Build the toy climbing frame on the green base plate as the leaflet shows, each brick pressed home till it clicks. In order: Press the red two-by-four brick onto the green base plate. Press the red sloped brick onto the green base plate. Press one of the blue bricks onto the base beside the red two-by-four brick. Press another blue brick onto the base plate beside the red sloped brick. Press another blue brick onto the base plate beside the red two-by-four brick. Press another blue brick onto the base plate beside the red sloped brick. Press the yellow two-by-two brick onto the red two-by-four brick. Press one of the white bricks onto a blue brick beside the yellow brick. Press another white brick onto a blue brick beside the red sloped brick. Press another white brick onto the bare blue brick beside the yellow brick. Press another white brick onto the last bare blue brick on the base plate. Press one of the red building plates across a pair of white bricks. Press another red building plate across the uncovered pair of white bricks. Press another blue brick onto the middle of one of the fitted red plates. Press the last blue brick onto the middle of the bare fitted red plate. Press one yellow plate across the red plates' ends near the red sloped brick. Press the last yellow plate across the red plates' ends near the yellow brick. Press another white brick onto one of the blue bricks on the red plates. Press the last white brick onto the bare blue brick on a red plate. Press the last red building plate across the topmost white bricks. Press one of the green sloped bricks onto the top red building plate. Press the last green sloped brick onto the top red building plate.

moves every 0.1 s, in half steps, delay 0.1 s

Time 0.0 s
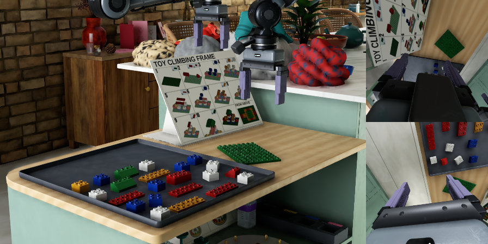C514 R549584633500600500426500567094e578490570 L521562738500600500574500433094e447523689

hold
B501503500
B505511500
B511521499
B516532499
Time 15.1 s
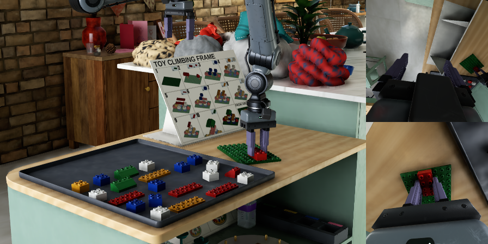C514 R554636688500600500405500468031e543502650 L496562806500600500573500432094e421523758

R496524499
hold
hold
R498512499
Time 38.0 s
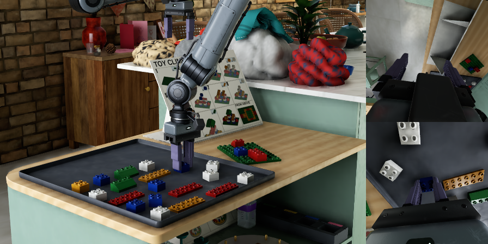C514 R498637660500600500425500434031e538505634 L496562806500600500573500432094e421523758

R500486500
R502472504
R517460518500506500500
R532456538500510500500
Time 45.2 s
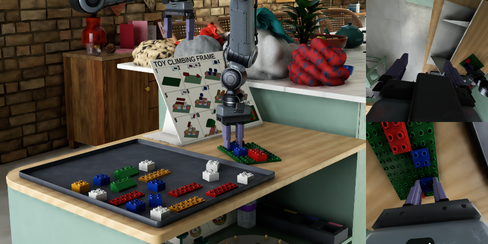C514 R538636711500600500405500468031e537508664 L496562806500600500574500432094e421524758

hold
hold
R500500500502500501518
hold
hold
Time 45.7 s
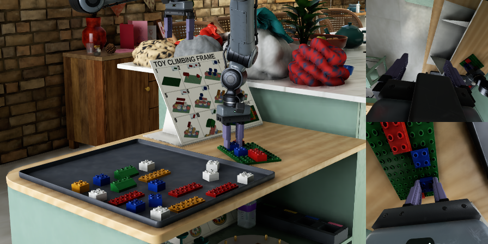C514 R538636711500600500405500468031e537508664 L496562806500600500573500432094e421523758

hold
hold
hold
R500494500
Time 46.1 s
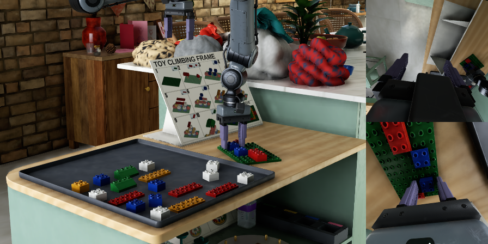C514 R538636711500600500405500468049e537508664 L496562806500600500573500432094e421523758

R500480500
R490470483500496500500e525478478
R471468454498492499500
R456476429500488500500
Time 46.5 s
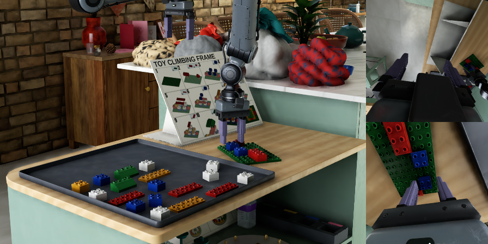C514 R535631706500600500406500466049e542504658 L496562806500600500574500432094e421523758

R447486418500486500500
R444490414500484500500
R443492416500484500500
R446494415499486502500e506484448
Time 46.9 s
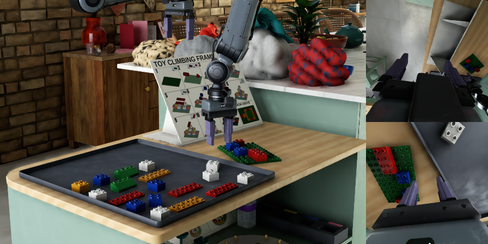C514 R524628690501600500410501456049e544501646 L496562806500600500574500432094e421523758

R446496415499486502500e502486453
R446496415500484500500e498488453
R444498414500484500500e495490453
R446500415502484501500e493492457
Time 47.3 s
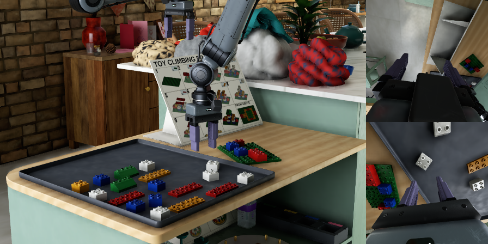C514 R510627668500600500417500445049e544497632 L496562806500600500573500432094e421523758

R446500415500484500500e491494460
R446500415500486500500e490496464
R445500417500486500500e488500468
R444500414500484500500e486502471
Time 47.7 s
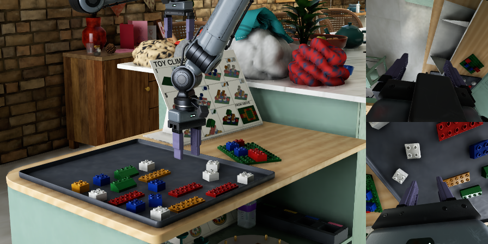C514 R498627649500600500424500435049e542497624 L496562806500600500574500432094e421524758

R444504414500484500500e477506465
R446506415500484500500e470510458
R446508415500486500500e464512454
R454510428500488500500
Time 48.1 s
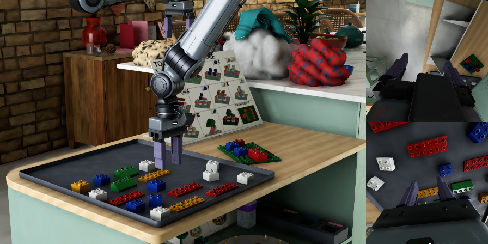C514 R487628633500600499431500427049e537498618 L496562806500600500574500432094e421523758

R465516448500490500500
R480516472502494501500
R492510487
hold
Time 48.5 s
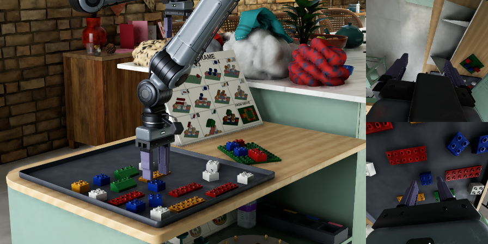C514 R481631622500600500436500423049e532502614 L496562806500600500574500432094e421523758

R500502500
hold
hold
hold
R501506503
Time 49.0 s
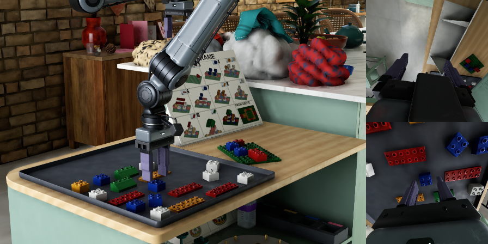C514 R481631622500600500436500423049e531502614 L496562806500600500573500432094e421523758

R501512506
R499520504
R501524503
R501520503
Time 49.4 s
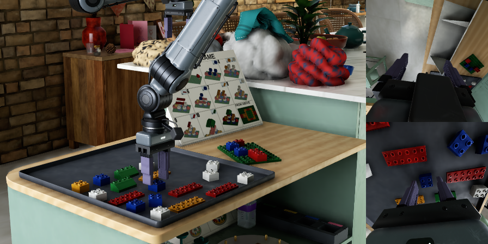C514 R481635623500600500436500423049e530505615 L496562806500600500573500432094e421523758

R502512501
R501506498
hold
hold
